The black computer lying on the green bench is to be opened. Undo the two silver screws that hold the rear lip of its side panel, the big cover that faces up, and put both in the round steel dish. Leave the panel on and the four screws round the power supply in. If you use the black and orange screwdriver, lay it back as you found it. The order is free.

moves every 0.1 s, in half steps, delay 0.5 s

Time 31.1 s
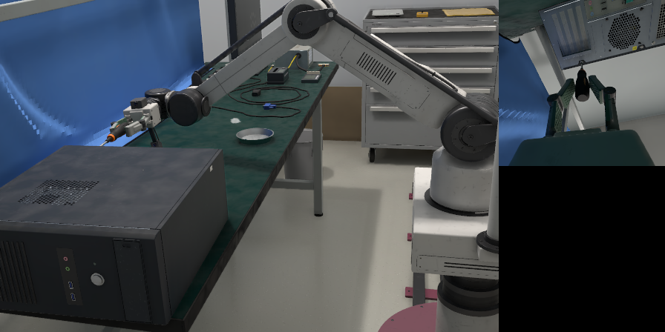C521 R418602583479500402598501479027e533545601

R498496504516502581500
R501498508504502534500
R501498510495502489500
R503498508489502459500
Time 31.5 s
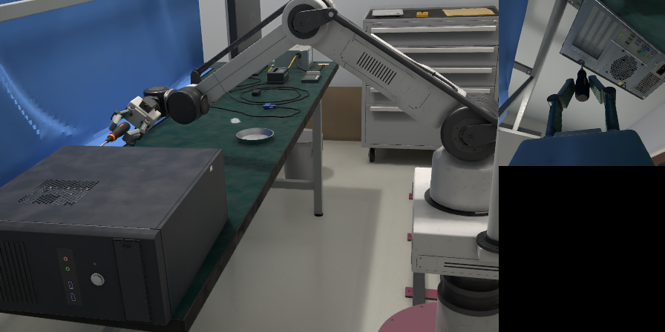C521 R418602583479501402568572486027e533545601

R500500504481500424500
R502502500475500394500
R502504500471500375500
R504502500470500367500
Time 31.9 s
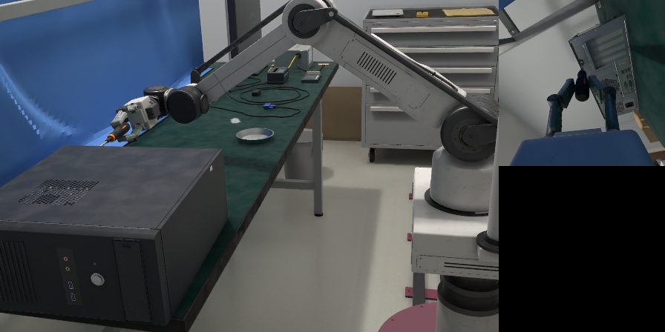C521 R417602584478501402523597496027e534545601

R504502500469500365500
R504500500469500365500
R502500500469498365500
R500500500469498365500
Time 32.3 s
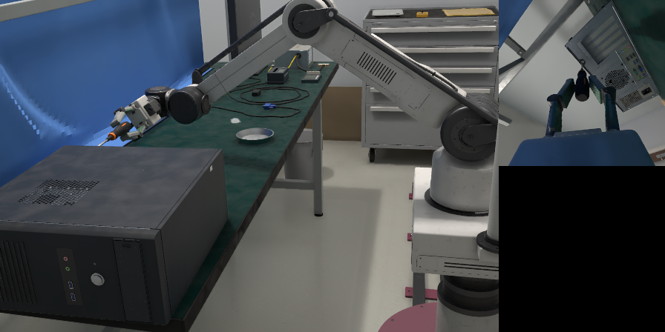C521 R417602585478500402557581487027e534545602

R502498500469500365500
R504498500469500365500
R504496500469500365500
R502498500469500365500
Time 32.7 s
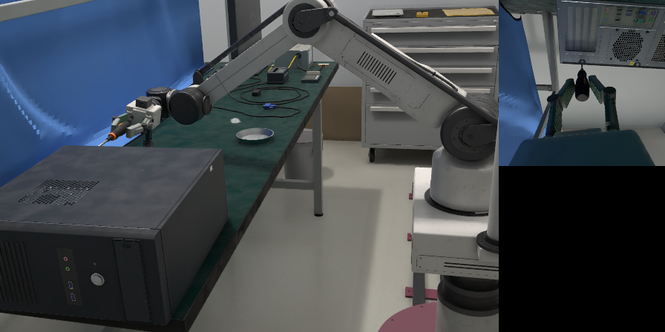C521 R418602584478500403597512478027e534545602

R500496500469500365500
R500496500469500365500
R500496500469500365500
R500496500470500367500
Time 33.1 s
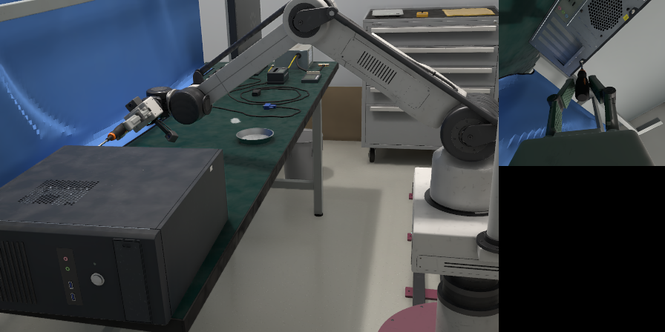C521 R419602584478500402573434483027e534544602

R498496500469500365500
R498500500467500365500
R498500500467500365500
R496498500469500365500
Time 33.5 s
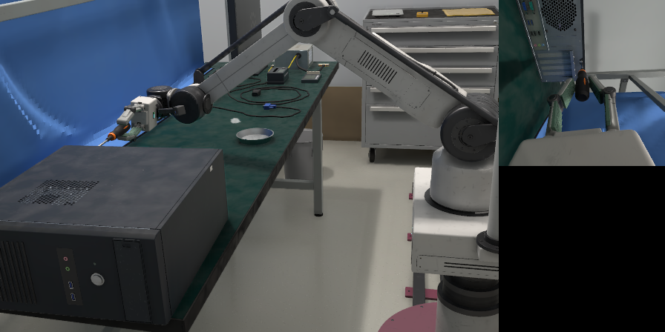C521 R419601584478500402502400499027e534544602

R498498500469500365500
R498498500472500372500
R498502500479500410500
R498500500490500453500
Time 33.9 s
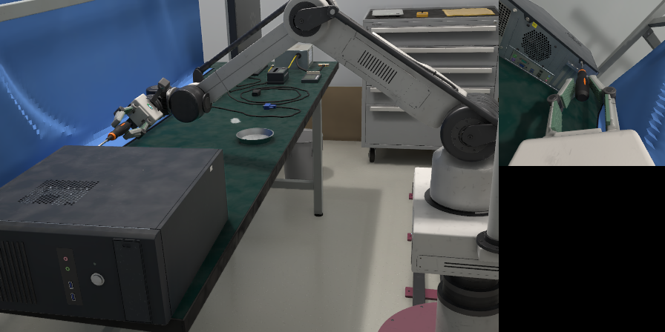C521 R419601584478500402429432516027e534544602

hold
hold
hold
R498502498
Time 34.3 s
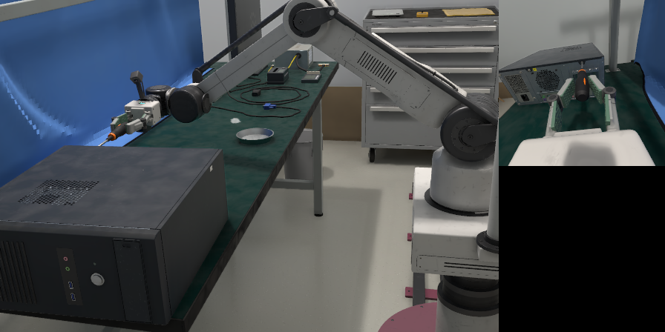C521 R418601584478500402403507522027e534544602

R497504494
hold
R503500496
R506498497
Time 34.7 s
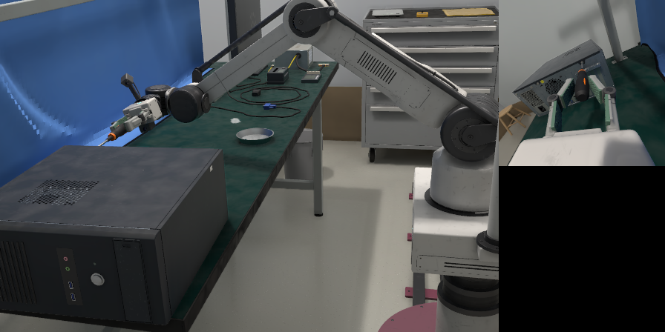C521 R418601584478500402406528521027e534544602

R506498497
R502498498
R498498498
R494498499
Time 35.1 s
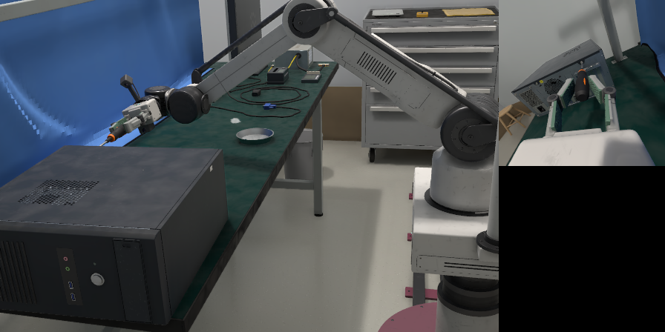C521 R418601584478500402406528521027e534545601

R492500499
R496500498
R502500498
R506498497
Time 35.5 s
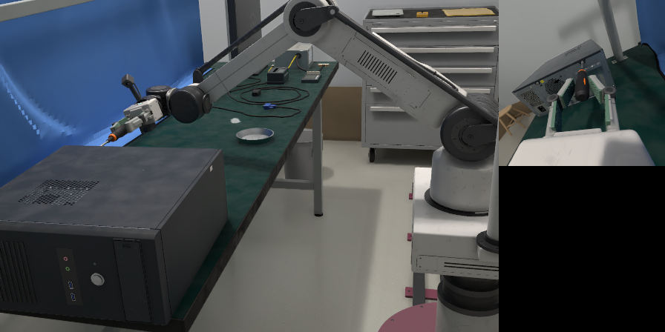C521 R418601584478500402406528521027e534544601

R508500497
R504502498
R498504498
R494504499
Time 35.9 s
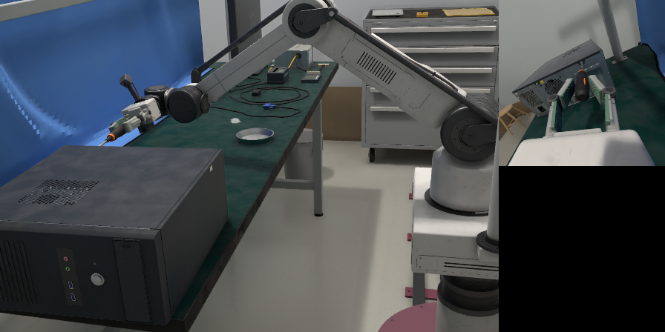C521 R417601584478500402406528521027e534545601

R494504499
R498502498
R502500498
R504498500
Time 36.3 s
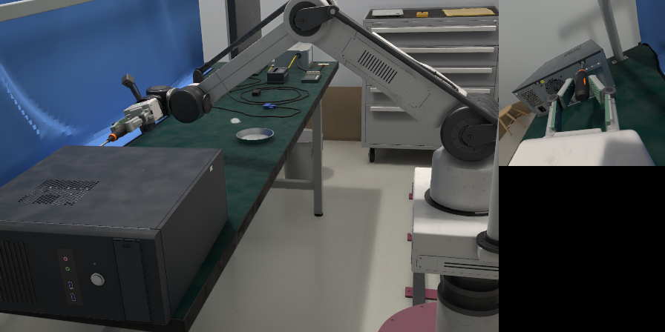C521 R418601584478500402406528521027e534544601

R504496500
R502496498
R498498498
hold
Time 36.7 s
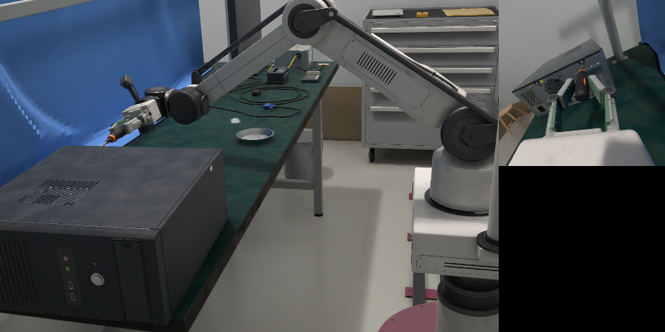C521 R418601583479500402406528521027e534545601

R498500498
hold
hold
R500502500503500522500
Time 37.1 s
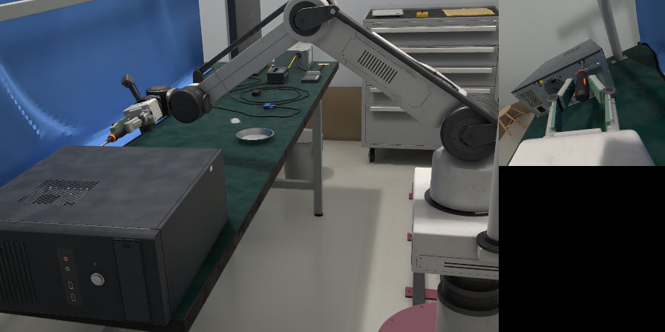C521 R418601583477501403406528522027e534544601

R500500500510500549500
R502500500518500584500
R502498498525500610500
R504502498528502628500
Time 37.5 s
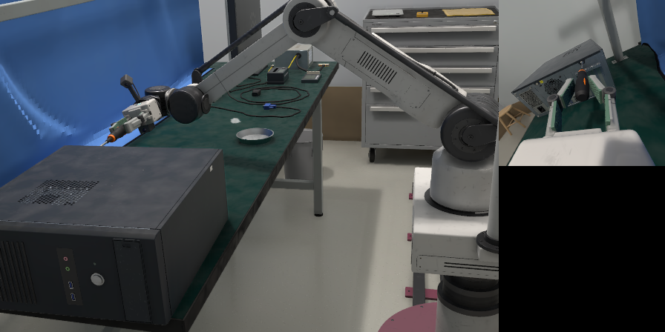C521 R418601583478500402406528521027e534544601

R500502500528500634500
R500502500529500636500
R498500500531500635500
R500500498531502635500
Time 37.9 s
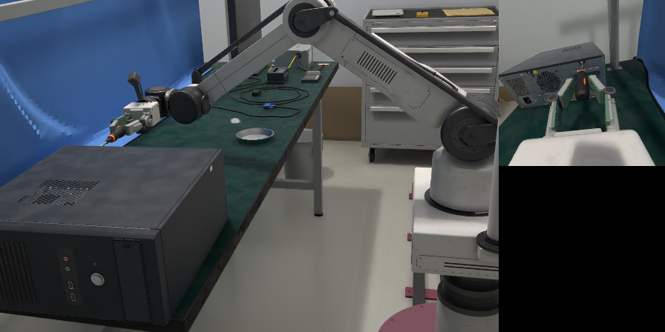C521 R418601583478500402403494522027e534544601

R500502498529502636500
R500502500529502636500
R500502500529502636500
R500502500529502636500
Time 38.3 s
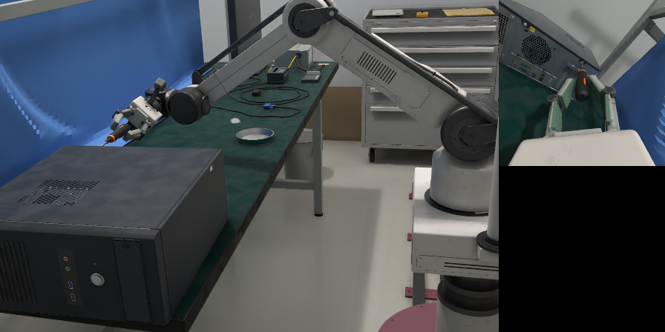C521 R418602583479500402437423514027e534545601

R498498500531500635500
R498500500531500635500
R498500500530500633500
R498502500528500634500
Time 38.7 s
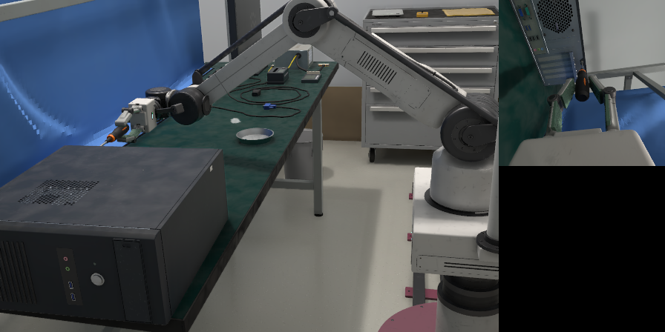C521 R418602583478500402513401497027e534544601

R498500500531500635500
R498500500531502635500
R498498500531502635500
R498498500531502635500
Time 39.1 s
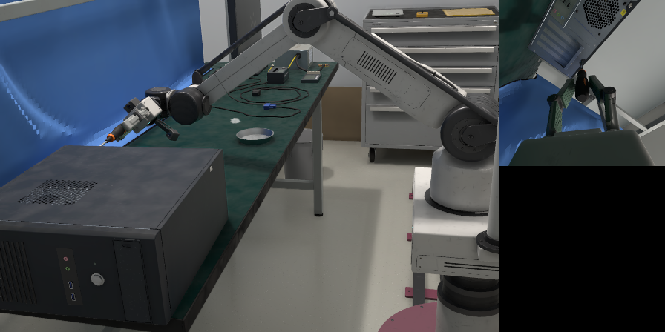C521 R418602583478500402580443482027e534544601

R498498500531502635500
R498496500531502635500
R498498500527502626500
R500496504518502584500
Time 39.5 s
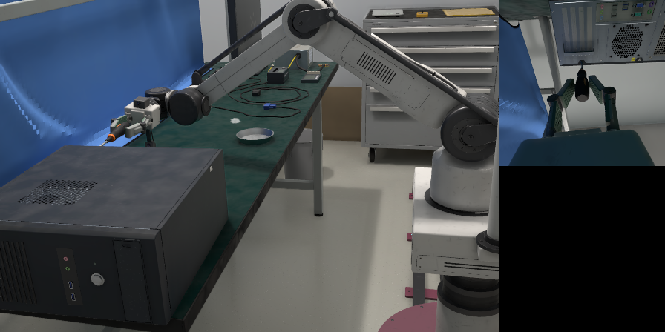C521 R418602583478500402595522479027e534545601

R501498508506502535500
R503500510495502491500
R499502508487500459500
R500502504481500424500
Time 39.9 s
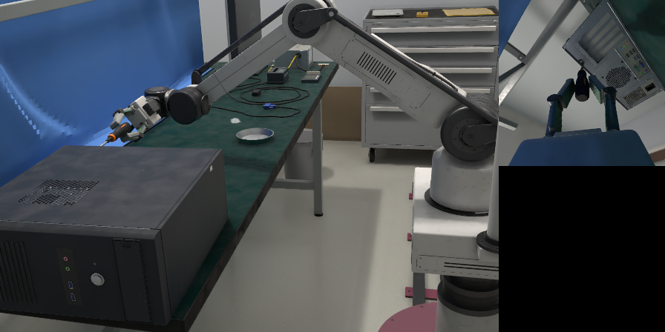C521 R418602583479501402548587490027e534545601

R502502500475500394500
R502500500473500374500
R502502500470500369500
R500500500470498367500
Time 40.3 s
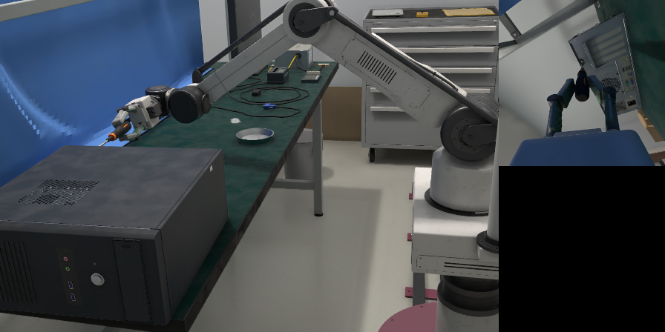C521 R418602584478500403529595494027e534544601

R504500500469500365500
R504500500469500365500
R504500500469500365500
R502498500469500365500
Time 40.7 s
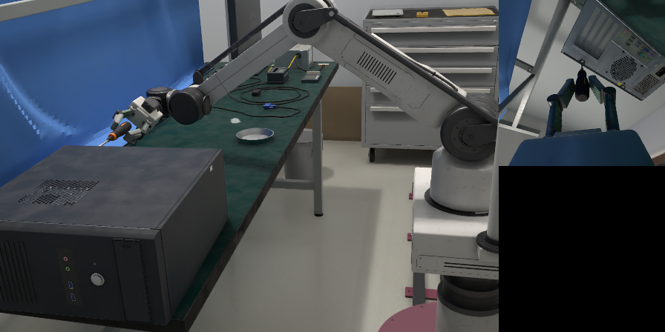C521 R418602585478500403579558482027e534545602

R498498500469498365500
R502498500469500365500
R500498500469500365500
R502500500467500365500
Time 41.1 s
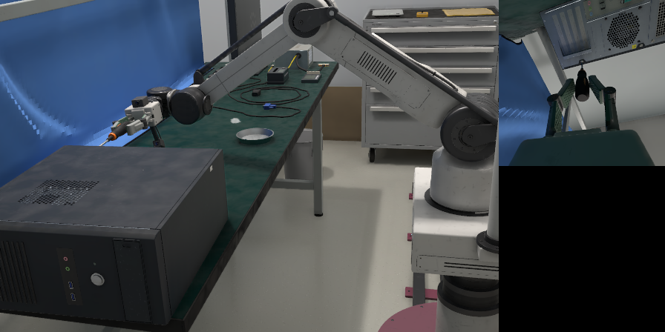C521 R419602585478500403595479478027e534544602

R500500500467500365500
R500500500467500365500
R500496500469500365500
R500496500469500365500
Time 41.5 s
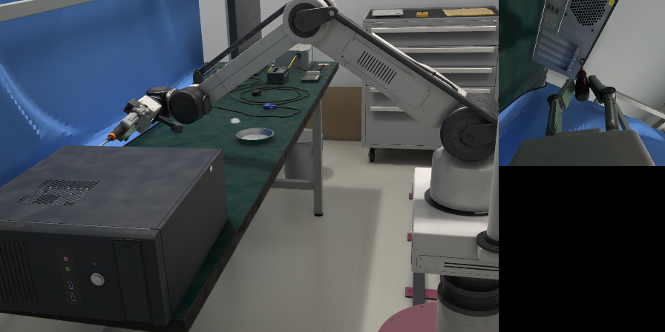C521 R419602585478500402549414489027e534544602

R500498500469500365500
R498498500469500365500
R498498500469500365500
R498498500469500365500
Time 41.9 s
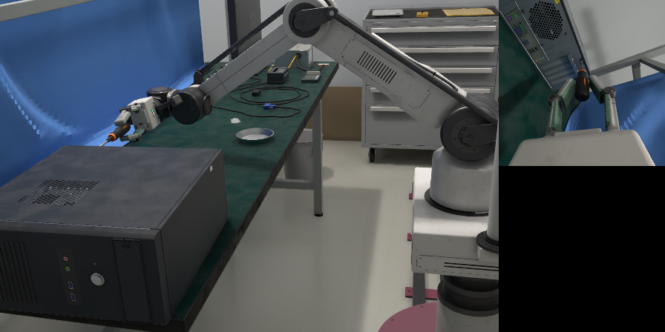C521 R419602585478500402471405507027e534544602

R498500500470500373500
R498500500479500410500
hold
hold
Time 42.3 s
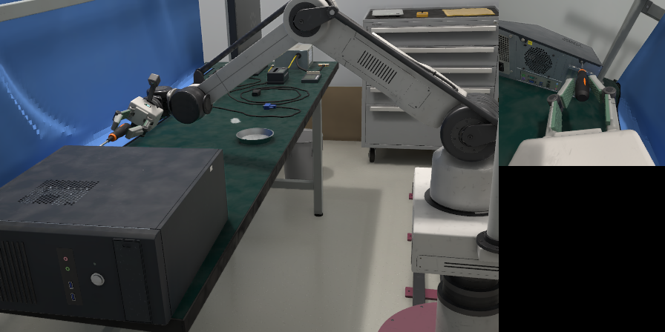C521 R419601585478500402411458520027e534544602

R500500500500500496500
hold
hold
R498500496
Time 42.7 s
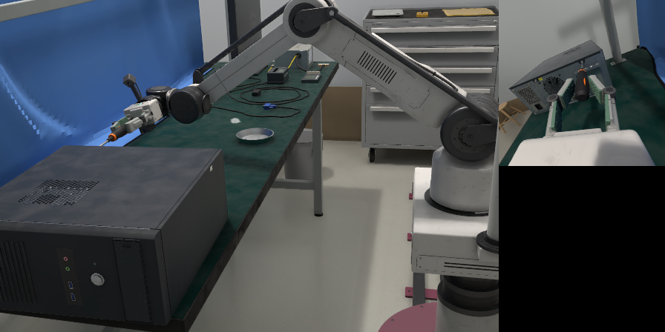C521 R418601585478500402406526521027e534544602

R495502495
R497502494
R503500496
R508498497
hold
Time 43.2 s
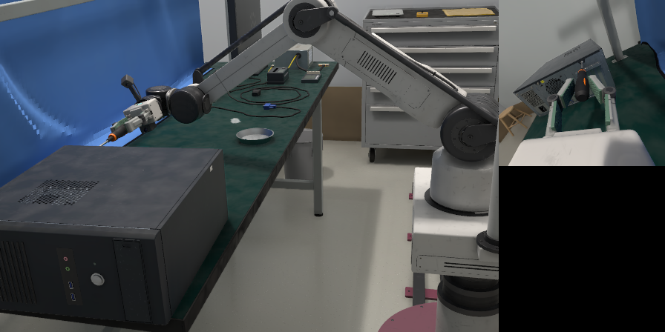C521 R418601585478500402407529521027e534544602

R502498498
R496500498
R494500499
R492500501
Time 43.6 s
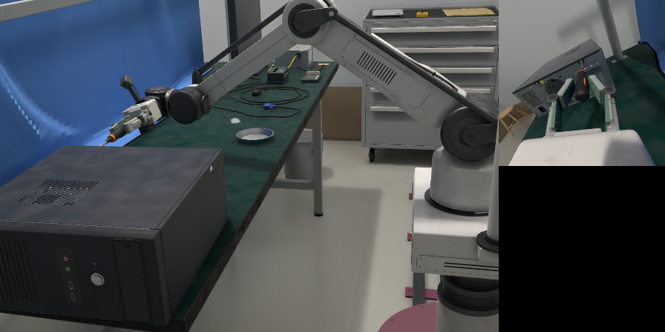C521 R418602584478500402407529521027e534545601

R496498498
R502498498
R506498497
R508500497
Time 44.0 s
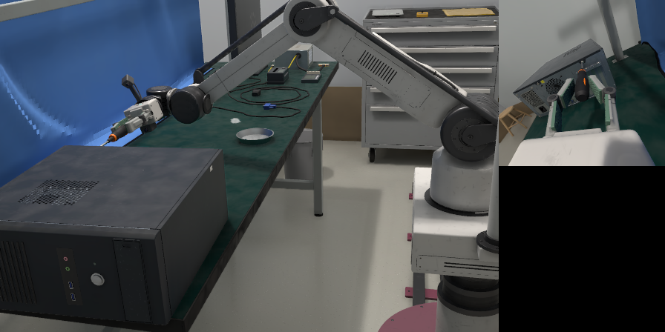C521 R419601584478500402407529521027e534544601

R504502498
R498504498
R494504499
R494506499
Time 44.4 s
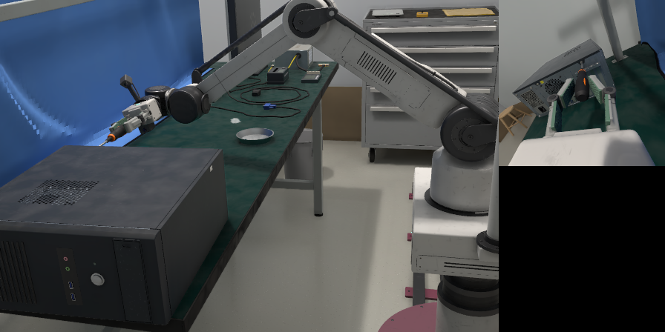C521 R418601584478500402407529521027e534544601

R498502498
R502500498
R504496500
R504496500
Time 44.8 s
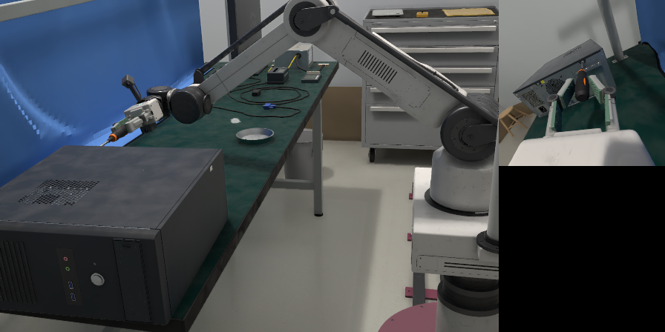C521 R419601584478500403407529521027e534544601

R502496498
R500498498
R498500498
R498500498
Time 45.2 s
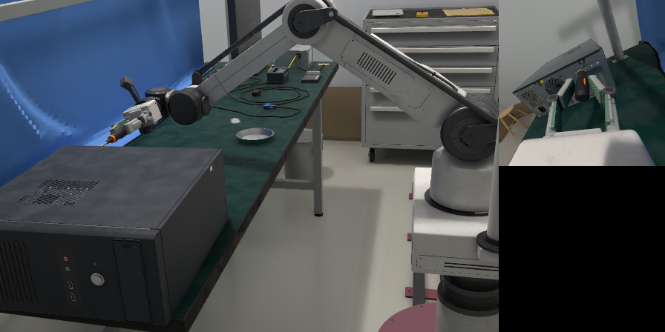C521 R418602584478500402407529521027e534545601

hold
hold
hold
R502498500505500524500
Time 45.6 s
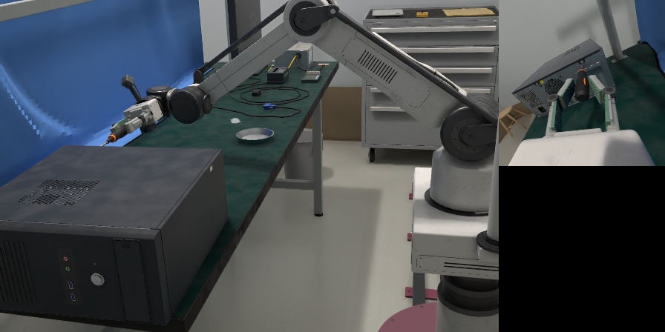C521 R418601583477501403407529522027e535543601

R502500498510500549500
R502500498518500584500
R500500500523498610500
R500502500528498628500
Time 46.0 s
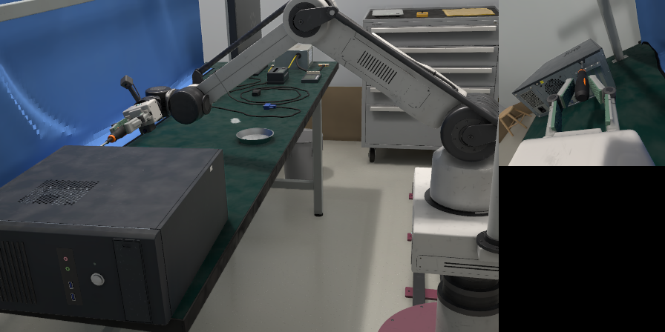C521 R418601583478500402407529521027e534544601

R502500500530500633500
R502500500531500635500
R500500500531500635500
R500502500531500635500
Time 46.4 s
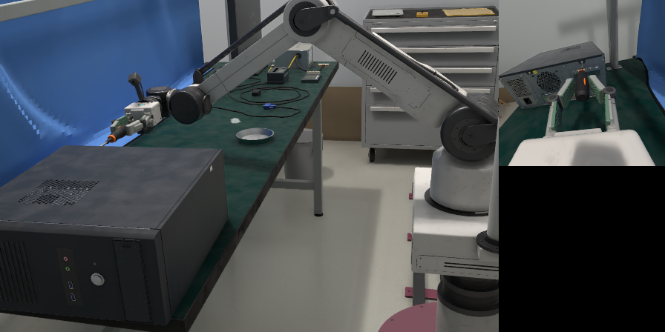C521 R418601583477500403403496523027e534544601

R500504498529500636500
R500500498531500635500
R498500500531500635500
R498500500531500635500
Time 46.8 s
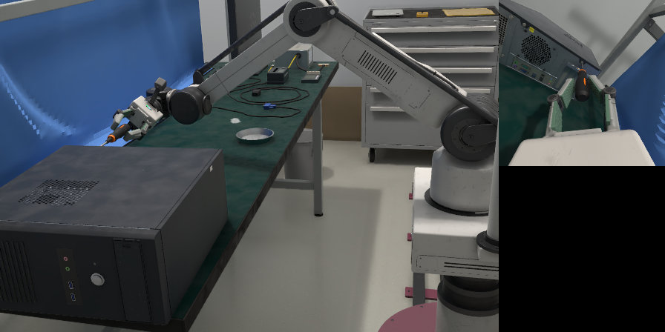C521 R418602583478500403436424514027e534544601

R498502500529500636500
R498502500529500636500
R500502498529502636500
R500498498531502635500
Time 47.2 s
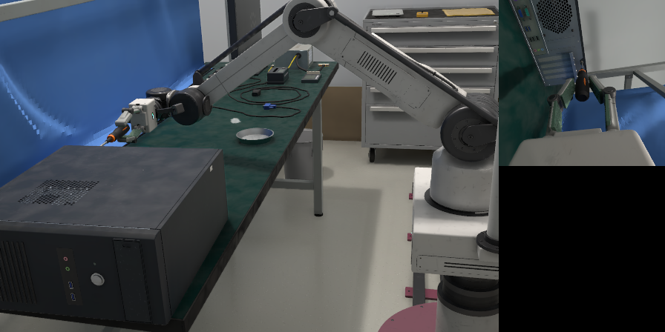C521 R418602583478500402512401497027e534544601

R500498500531502635500
R496498500531500635500
R498498500531500635500
R498498500531500635500
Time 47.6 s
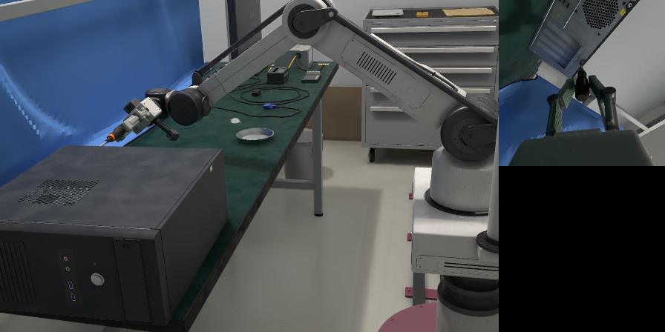C521 R418602583479500402580442483027e534545601

R500498500529502636500
R498498500529500636500
R498498500528500628500
R498498504519500586500
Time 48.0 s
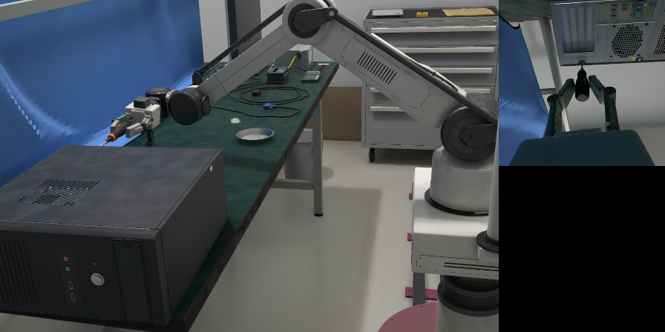C521 R418602583478500402595522479027e534545601

R503500508507502537500
R503498510497502490500
R503500508489502459500
R500500504483500424500
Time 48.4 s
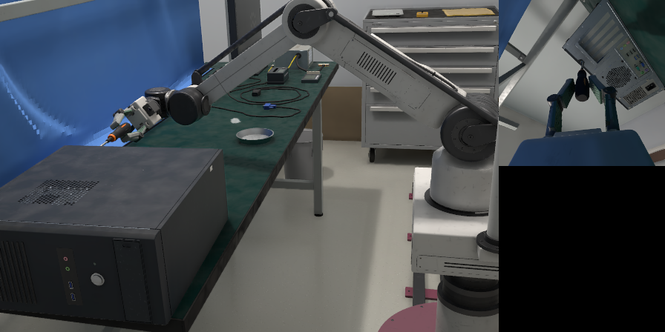C521 R418602583479500402549587490027e534545601

R500504500475500394500
R502500500473500374500
R502502500470500367500
R502500500469500365500
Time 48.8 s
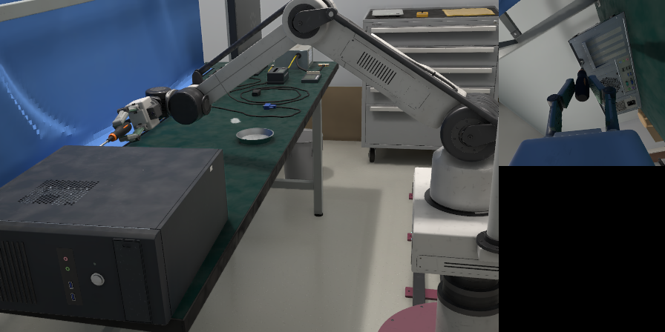C521 R418602585478500402529595493027e534545602

R502500500469500365500
R500500500469498365500
R500500500469498365500
R502500500469500365500
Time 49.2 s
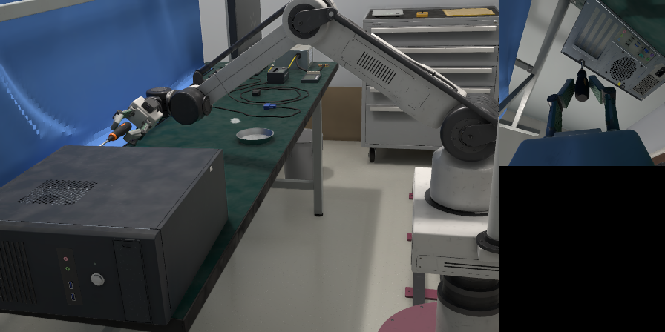C521 R418602585478500403579559482027e534545602

R502498500470500367500
R502498500470500367500
R500498500469500365500
R502498500469500365500
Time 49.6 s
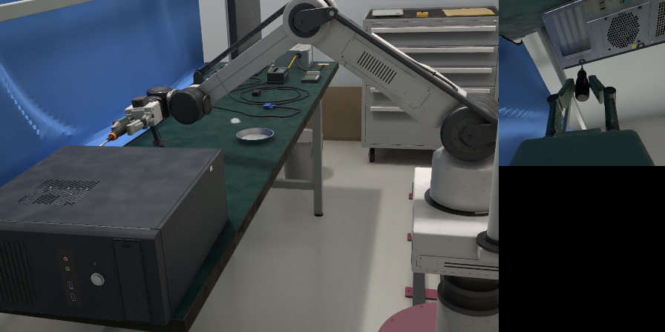C521 R418602585478500402595479478027e534545602

R502498500469500365500
R500498500469500365500
R500498500469500365500
R498498500469500365500
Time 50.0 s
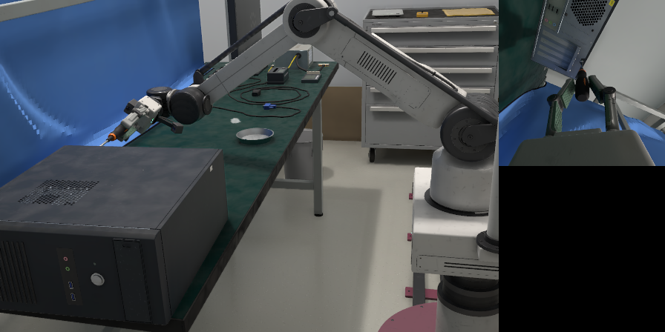C521 R419602585478500402550414489027e534545602

R498498500469500365500
R498498500469500365500
R498500500469500365500
R500500500469502365500
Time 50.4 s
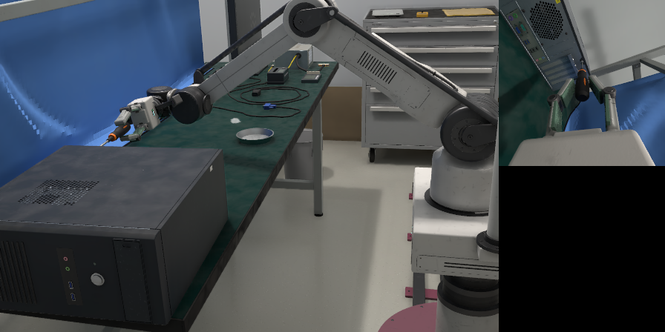C521 R419602585478500402471405506027e534544602

R500500500470502373500
R500500500479500410500
R500500500488500453500
hold
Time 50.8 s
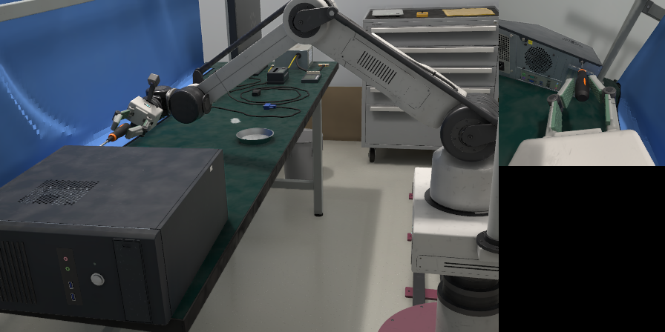C521 R418601585478500402411458520027e534545602

R500498500500500496500
hold
hold
R498502496
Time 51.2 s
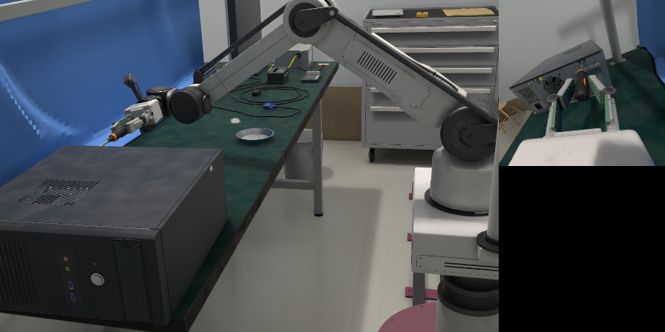C521 R418601585478500402406526521027e534544602

R495504495
R497502494
R502500496
R506498497
